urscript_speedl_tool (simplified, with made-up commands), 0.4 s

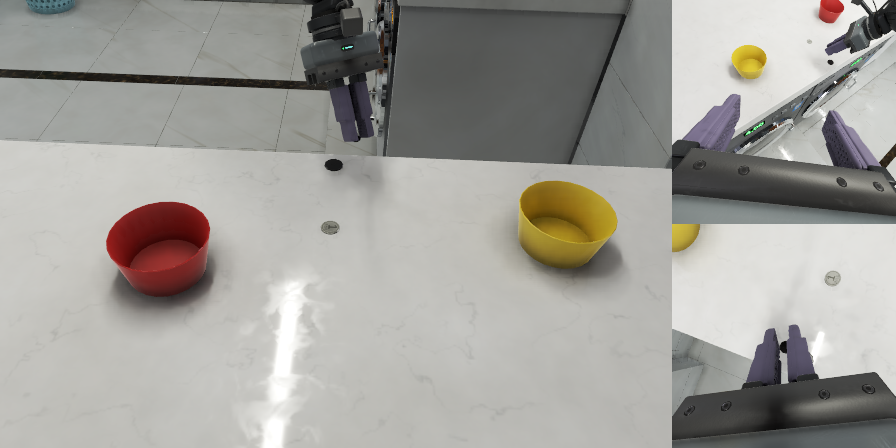R 38 443 657, 24 84 -49, -90 0 -45, 14. L 414 225 799, -56 62 -55, -69 1 73, 94. Base. Camera 1677, 1 69 73, 100 -2 0

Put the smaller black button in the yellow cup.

right: speedl(in_tool([0.030, 0.001, -0.047, 0.00, 0.00, 0.00]), a=5)
right: rq_move(255)
left: speedl(in_tool([0.000, 0.000, 0.000, 0.00, 0.00, 0.00]), a=5)
left: rq_move(0)
set_base([0.000, 0.000, 0.000])
